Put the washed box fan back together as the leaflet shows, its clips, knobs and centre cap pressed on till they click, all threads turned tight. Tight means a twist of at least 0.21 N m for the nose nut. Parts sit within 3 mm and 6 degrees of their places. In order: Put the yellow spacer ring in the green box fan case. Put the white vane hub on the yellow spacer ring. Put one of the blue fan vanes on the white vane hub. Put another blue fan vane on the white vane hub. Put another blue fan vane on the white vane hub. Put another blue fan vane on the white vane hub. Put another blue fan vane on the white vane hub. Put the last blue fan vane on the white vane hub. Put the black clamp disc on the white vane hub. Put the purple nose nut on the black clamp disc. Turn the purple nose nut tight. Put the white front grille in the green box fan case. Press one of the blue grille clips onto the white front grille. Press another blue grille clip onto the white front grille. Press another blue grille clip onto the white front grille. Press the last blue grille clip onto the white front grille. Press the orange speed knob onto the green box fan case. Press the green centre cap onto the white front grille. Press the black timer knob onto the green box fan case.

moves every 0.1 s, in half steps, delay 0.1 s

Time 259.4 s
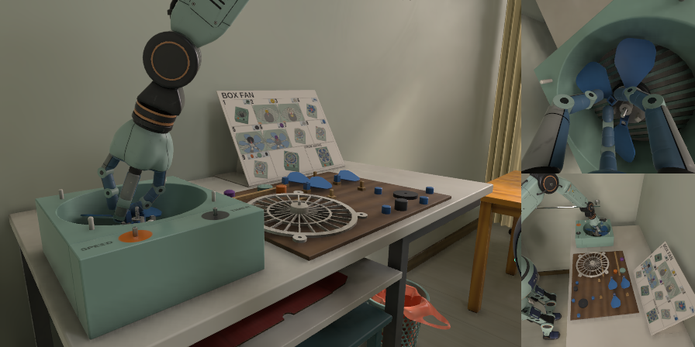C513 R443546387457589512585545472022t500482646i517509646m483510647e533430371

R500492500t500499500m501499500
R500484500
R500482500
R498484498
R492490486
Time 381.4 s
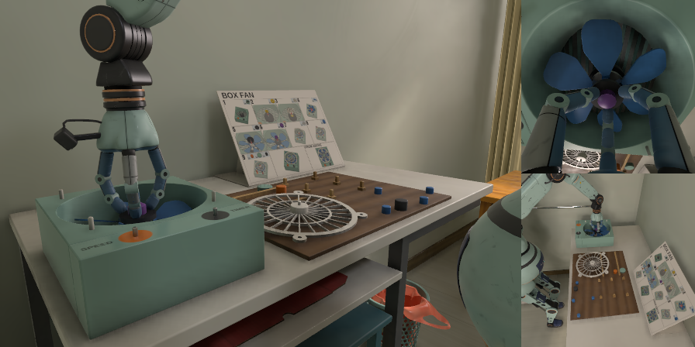C513 R449544385500600500473500596033t500477647i523513647m479511647e512425365

R500510498500516500500
R502510498500516500500t500497501i496499499m496500501
R502512500500514500500m496500501
R502512500500514500500
Ri495499499
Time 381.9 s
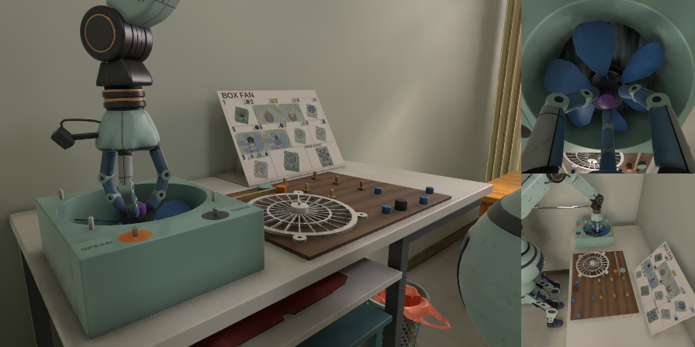C513 R449544385500600500485500599033t500476646i523513647m479512646e512425365

R500510498500504500500t500497501i495499498
hold
Ri495498498
Ri495498498
R502510498500506500500m497501501
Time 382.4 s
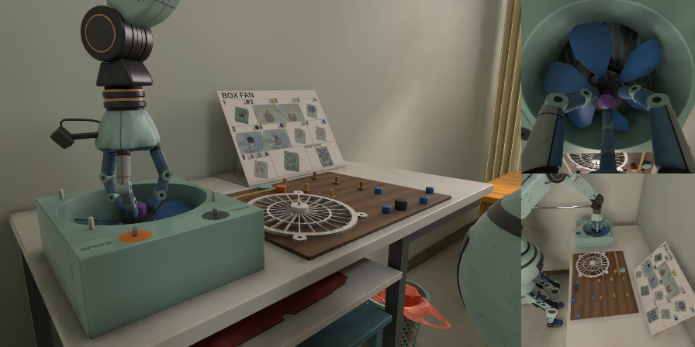C513 R449544385500600500488500599033t500476646i522513647m478512646e512425365

R502510498500512500500t500497501i494498498
R502510498500514500500i494497498
R502510498500516500500
R502510498500516498500
R502510498500514498500
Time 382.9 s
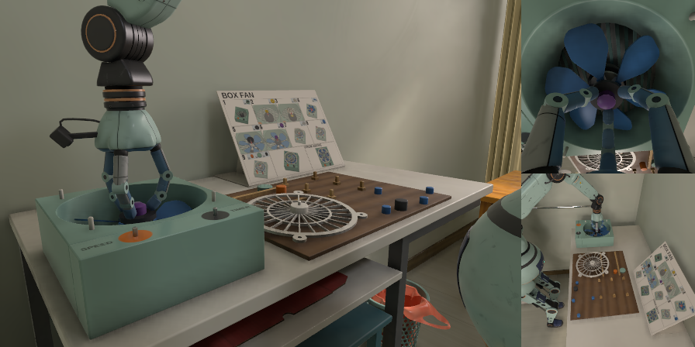C513 R449544385500600500500500600034t500475646i522512647m479513646e512425365

R502510498500514500500i493498498
R502510498500516500500
R502510498500516500500i493498498m497499502
R502510498500514498500t500498501
R502510498500514498500i493498498
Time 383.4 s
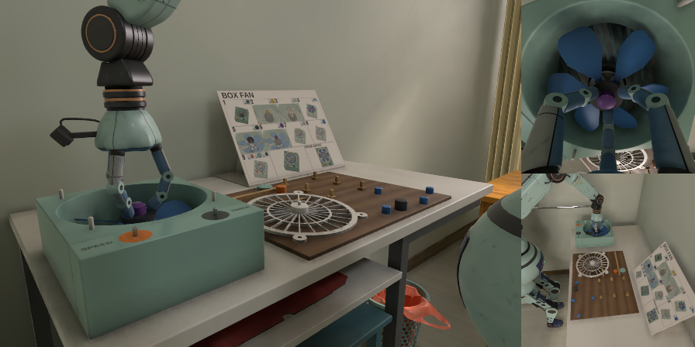C513 R449544385500600500513500599033t500475647i521512647m479513647e512425365

R503512496500514500500t500499501
R503512496500510500500m497498501
Ri499500499m496497501
Ri504501501
Rt500500501i505502502m495496501
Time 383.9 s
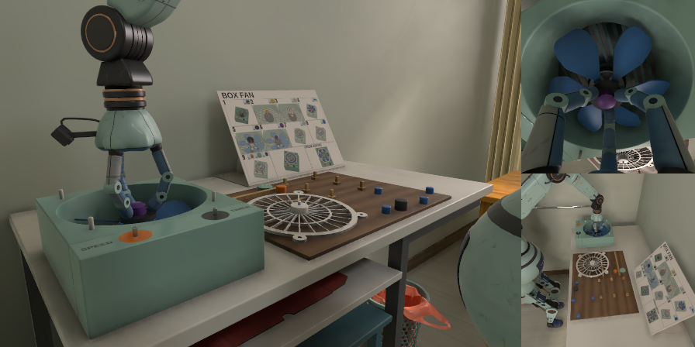C513 R449544385500600500519500598031t500475647i517511645m480514647e512425365

Rm495495501
R500512498500506500500
R502512498500512500500t500499500
R502512500500514500500i501500500
R500512500500516498500i501500500
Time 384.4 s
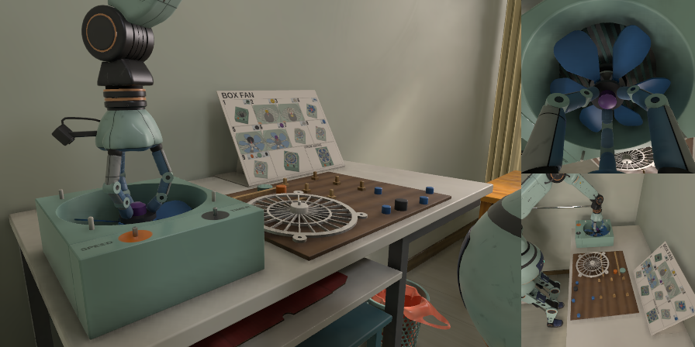C513 R449544385499600499525501597032t500476647i520511646m478510647e513425365

R500512498500516498500i501501500m497499501
R500512498500514500500
R500512498500514500500m497500501
R500510500500514500500i501502501
R500510500500514500500m496500501
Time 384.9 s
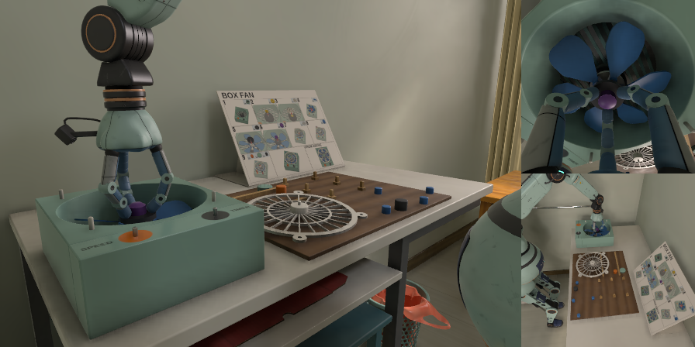C513 R449544385500600500538501593032t500476646i521511646m479511646e512425365

R500510500500516500500
R500510498500516500500m496500501
R500510498500514500500m497501501
Ri501503501
R502510498500504498500
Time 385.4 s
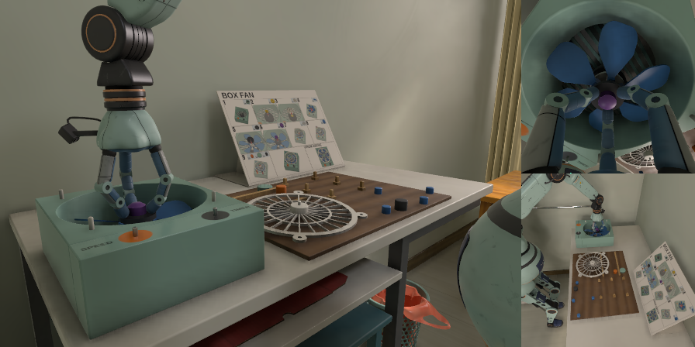C513 R449544385499600500548501588032t500476646i521511646m479512646e512425365

hold
hold
R502504500
R502498500
hold
Rm501500500
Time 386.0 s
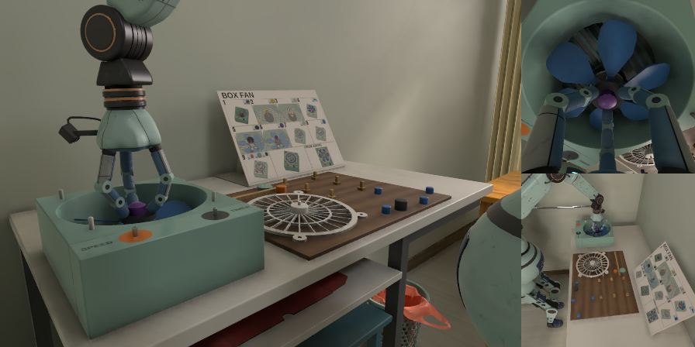C513 R449544385500600500549500587035t500475647i522514647m477512647e513425365

R500500500t500501500i500499500m502500500
hold
Ri499498500
hold
R500500500500492500500
R500500500500456500500
R500500500500418500500
R500500498498402500500
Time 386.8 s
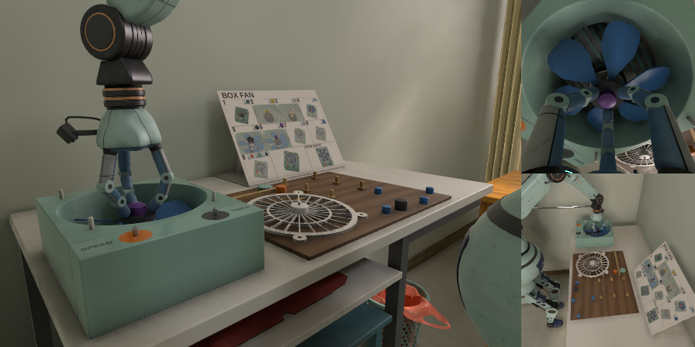C513 R449543385500600500528500596033t500476647i521512647m478512647e513424365

R500500498498400500500
R500502500500398500500
R500502500500398500500
R500500500498398500500
R500500500498398500500
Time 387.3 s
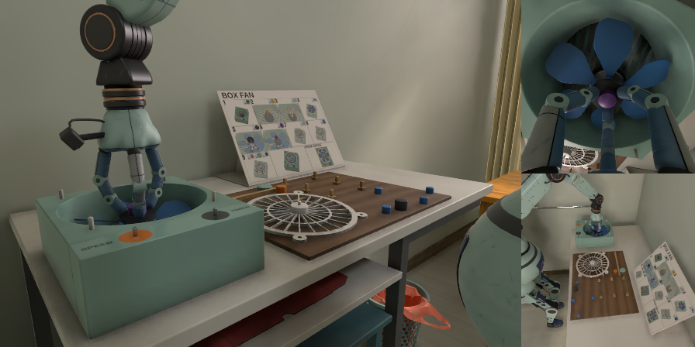C513 R449544385500600500437500577033t500476647i521512647m478512647e513424365

R500500500498398500500
R500502500498398500500
R500502500500398500500
R500500500500398500500
R500500500498398500500m501501500
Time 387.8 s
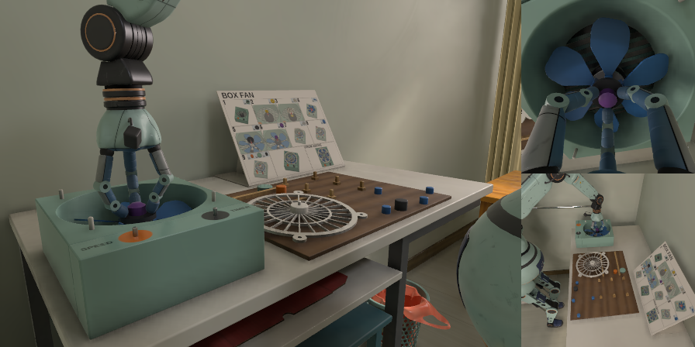C513 R449544385500600500400500492032t500476647i521512647m478512647e513424365

R500500500498398500500
R500500500500398500500
R500502500500406500500
R500502500500442500500
R500500500500480500500
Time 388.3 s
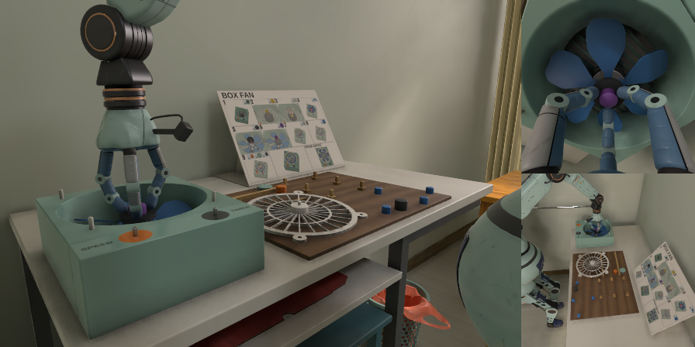C513 R449544385500600500445500417032t500476647i521512647m479512647e513425365

R500500500500496500500
hold
hold
Rt500506500i495497500m505497500
hold
Rt500506500i495497500m505497500
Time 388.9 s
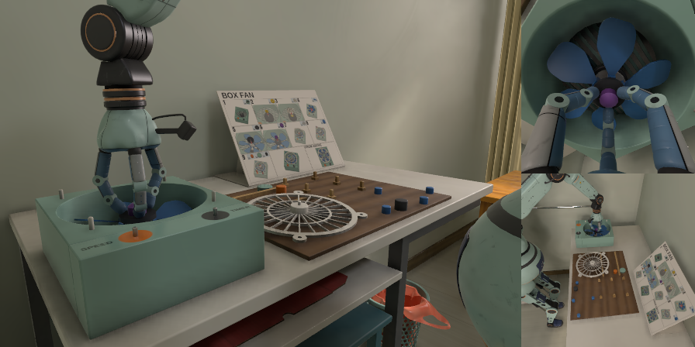C513 R449544385500600500448500414027t500479647i519511647m481511647e513424365

Rt500501499i499500499m505497499
Rt500504498i495497497m504498498
Rt500508497i490494495m508495496
Rt500510496i487492494m510494494
Rm509494495
R500500500500506500500
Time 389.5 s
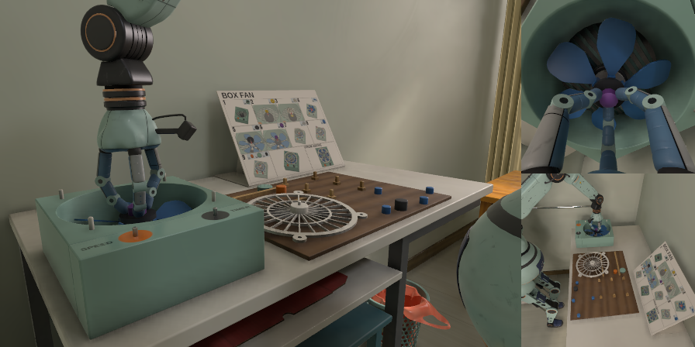C513 R449544385500600500448500414022t500482647i517511647m485510646e513425365

R500500500500540500500i489492495
R500500500500578500500
R500500500500594500500
R500500498500596500500i487496495m507491496
R500500498502596500500i485497494m507490495
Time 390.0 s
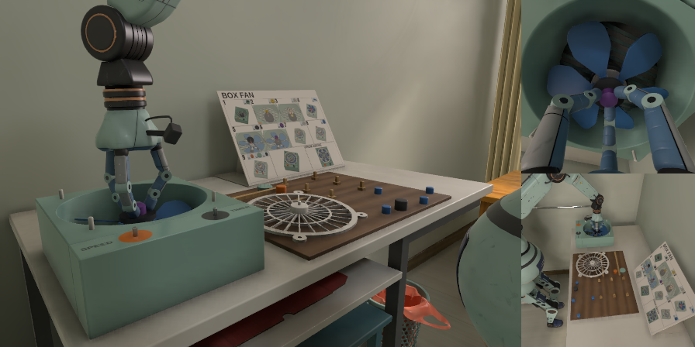C513 R449544385500600500407500464022t500481647i519507647m486511646e513425365

R500500498502598500500t500510495i484497493m508489494
R498500498500598500500t500512495i482497493m510488494
R498500498500596500500i482497493m510487493
R498500498502598500500
R498500498502598500500i482498493m509486493
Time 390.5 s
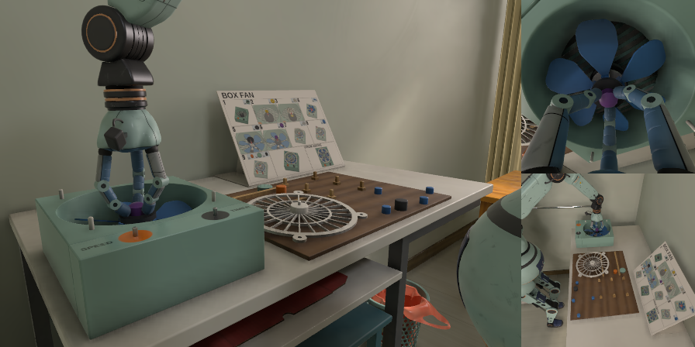C513 R449544385500600500415500552021t500481647i519505646m486511646e513425365

R496500499500598500500t500513494i481501493
R498500502500590500500i482505494m510484493
R499500504502556500500i483508494m508480492
R500500502500522502500
hold
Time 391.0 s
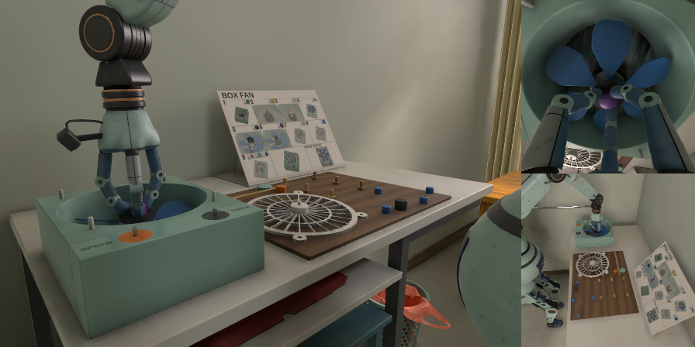C513 R449544384500600500461500592020t500482647i517502646m487514646e513425365

hold
R500500502500500500500t500509496i488502496m509488494
Rt500503499i496501499m502495499
Rt500499500i501501500m499500500
Rt500497500i502502500m497501500
Rt500495500i503504500m495502500
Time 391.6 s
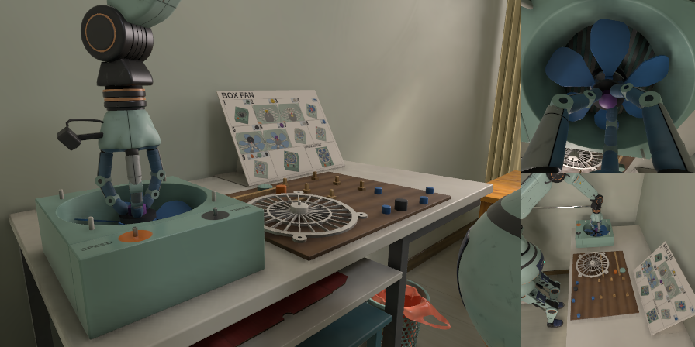C513 R449544385500600500461500592024t500480647i520502646m486515646e513425365

Rt500495499i503506500m493500500
Ri502508500m495498500
R500500500t500499500i500506501m497497500
hold
hold
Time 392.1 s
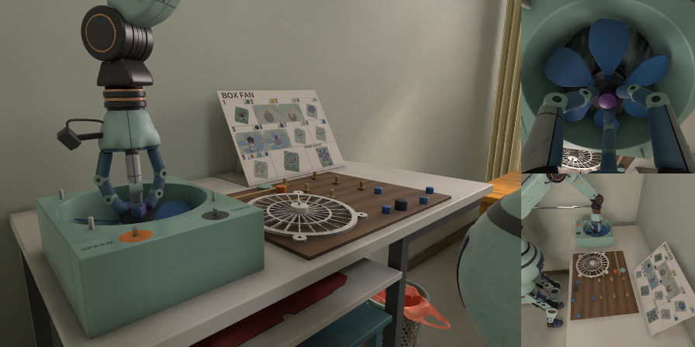C513 R449544385500600500461500592033t500475647i521511646m479513646e513425365

Ri500501500
Rm500499500
Ri500502500
Ri500501500
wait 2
R500498500
Rt500505500i496498500m504498500
hold
Rt500505500i496498500m504498500
Rt500501500i496498500m500499500
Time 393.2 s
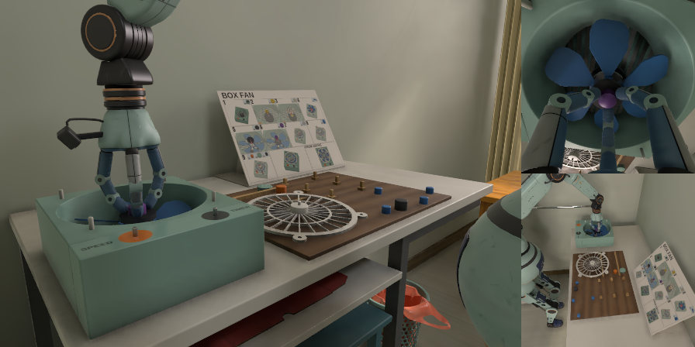C513 R449544385500600500461500592025t500480647i517510647m482511647e513424365

Ri496498500
Ri498499500
Rt500508497i493496496m509495496
Rt500513494i487492492m516491492
R500500500500504500500t500512495i488493493m514492493
R500498500502522500500t500513494i486492492m515491492
R500498500502544500500
R500498500500552500500i485492492m514489492
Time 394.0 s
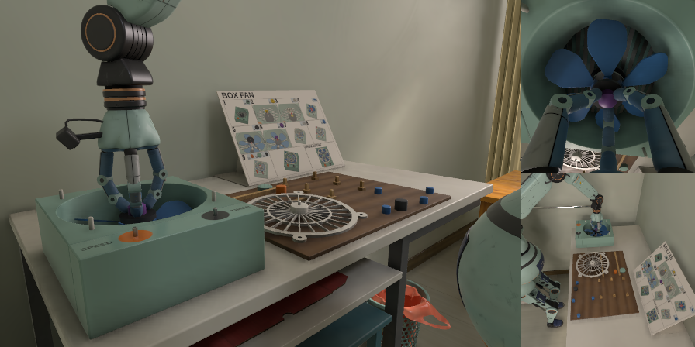C513 R449544385500600500472500596021t500481646i516508646m484511646e513424365

R498498502500554500500t500515493i481492490m515486491
R498498502500556500500t500517492i477492488m515484489
R498498502502552500500t500518491i476494487m516483488
R500498500502532500500t500516493i479498490m513482490
Rt500517492i477499489m514479488
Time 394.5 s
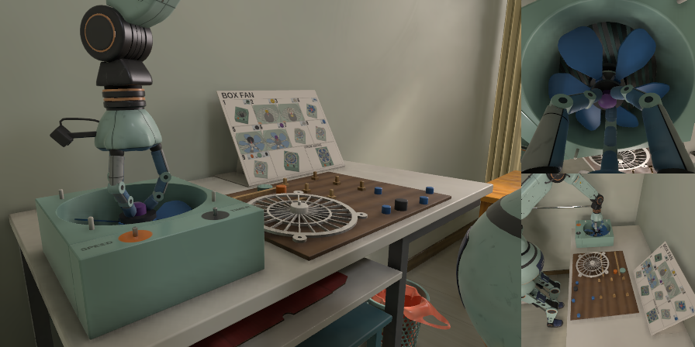C513 R449544385500600500520500598020t500482646i516503645m487514646e512425365

Ri477500489m514478488
Rm513477488
Rt500513494i483497492m513484491
Rt500504498i494500498m504494498
Rt500499500i501501500m499500500
Rt500497500i502502500m497501500
Rt500496500i503503500m495502500
Rt500495500i504507500m493500500
